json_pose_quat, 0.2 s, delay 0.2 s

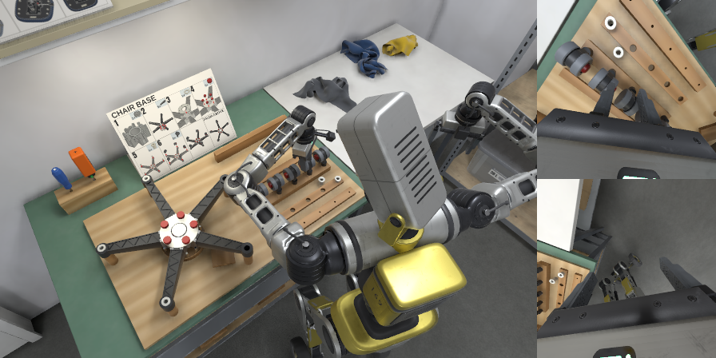R 300 -380 257, 0 0 -100, -57 -82 0, 110. L 457 42 151, -10 -10 -99, -74 67 1, 39. Base. Camera -231 401 1124, 55 -18 -81, -31 -95 -1
{"right": {"position": [0.300, -0.380, 0.257], "rotation": [0.000, -0.954, 0.301, 0.001], "gripper": 0.110}, "left": {"position": [0.457, 0.042, 0.151], "rotation": [0.063, 0.407, -0.911, 0.025], "gripper": 0.039}, "base": [0.000, 0.000, 0.000]}

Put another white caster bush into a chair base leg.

{"left": {"position": [0.432, -0.057, 0.115], "rotation": [0.106, 0.404, -0.907, 0.048]}}
